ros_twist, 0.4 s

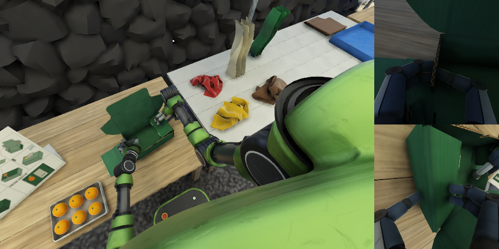R 573 -124 860, -7 59 -81, -18 79 59, 48, tips 0 -35 133, 12 30 131, -12 30 131. L 573 104 833, 82 18 -55, 19 -98 -3, 0, tips 0 5 126, 12 -8 131, -12 -9 130. Base. Head -29 60. Camera 92 -32 1669, 43 -24 -87, -48 -88 0

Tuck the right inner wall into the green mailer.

right_twist: {linear: {x: -0.014, y: -0.005, z: -0.036}, angular: {x: 0.06, y: 0.03, z: -0.04}}
right_gripper: {position: 0.044}
right_thumb: {thumb_x: 0.000, thumb_y: 0.000, thumb_z: 0.000}
right_index: {index_x: 0.000, index_y: 0.002, index_z: -0.002}
right_middle: {middle_x: 0.000, middle_y: -0.016, middle_z: -0.001}
left_twist: {linear: {x: 0.000, y: 0.000, z: 0.000}, angular: {x: 0.00, y: 0.00, z: 0.00}}
left_gripper: {position: 0.000}
left_thumb: {thumb_x: 0.000, thumb_y: 0.000, thumb_z: 0.000}
left_index: {index_x: 0.000, index_y: 0.000, index_z: 0.000}
left_middle: {middle_x: 0.000, middle_y: 0.000, middle_z: 0.000}
cmd_vel: {linear: {x: 0.000, y: 0.000}, angular: {z: 0.000}}
head: {pan: 0.00, tilt: 0.00}
